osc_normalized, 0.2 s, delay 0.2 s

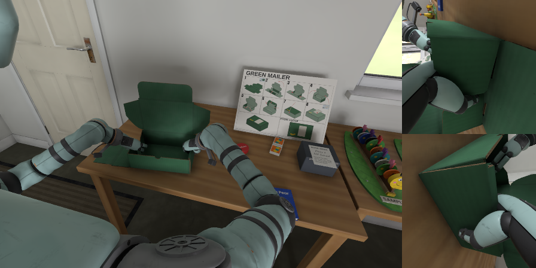R 632 -95 789, 53 -2 -85, -4 100 -4, 4, tips 13 35 102, 17 51 104, 3 52 104. L 593 125 784, 64 3 -77, -5 100 0, 0, tips 12 -36 102, 17 -46 105, 3 -44 103. Base. Camera 42 -263 1323, 79 19 -58, 26 -97 3

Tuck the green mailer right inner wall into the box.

[0.002, 0.005, -0.001, 0.003, 0.001, 0.008, 1.00, 0.000, 0.000, 0.000, 0.000, 0.000, 0.000, 0.000, 0.000, 0.000, 0.000, 0.000, 0.000, 0.000, 0.000, 0.000, 1.00, 0.000, 0.000, 0.000, 0.000, 0.000, 0.000, 0.000, 0.000, 0.000, 0.000, 0.000, 0.000]
